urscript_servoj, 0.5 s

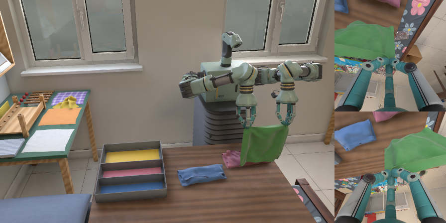R joints 106 18 -75 81 -141 131 148, 578 -72 307, 29 0 -96, 65 73 20, 1, tips 0 -5 147, 8 5 146, -8 7 147. L joints 113 25 -87 85 -125 118 154, 577 122 308, 29 0 -96, -66 73 -20, 1, tips 0 5 148, 8 -7 148, -7 -7 148. Torso joints 238. Base. Camera 1638 -565 973, -88 11 -47, 13 99 -2
servoj([1.8478, 0.3083, -1.3080, 1.4218, -2.4675, 2.2924, 2.5914]) # right
rq_move(253) # right
set_thumb([0.000, -0.005, 0.147]) # right
set_index([0.008, 0.005, 0.146]) # right
set_middle([-0.008, 0.007, 0.147]) # right
servoj([1.9722, 0.4450, -1.5186, 1.4885, -2.1814, 2.0570, 2.6840]) # left
rq_move(253) # left
set_thumb([0.000, 0.005, 0.148]) # left
set_index([0.008, -0.007, 0.148]) # left
set_middle([-0.007, -0.007, 0.148]) # left
set_torso([0.238])
set_base([0.000, 0.000, 0.0000])

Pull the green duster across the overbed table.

servoj([1.8234, 0.1902, -1.3461, 1.0472, -2.4731, 2.1517, 2.4136]) # right
rq_move(201) # right
set_thumb([0.000, 0.020, 0.130]) # right
set_index([-0.021, -0.012, 0.122]) # right
set_middle([0.022, -0.012, 0.121]) # right
servoj([1.9172, 0.3304, -1.5611, 1.1376, -2.1873, 1.9621, 2.4930]) # left
rq_move(247) # left
set_thumb([0.000, -0.010, 0.139]) # left
set_index([-0.009, 0.005, 0.136]) # left
set_middle([0.009, 0.005, 0.136]) # left
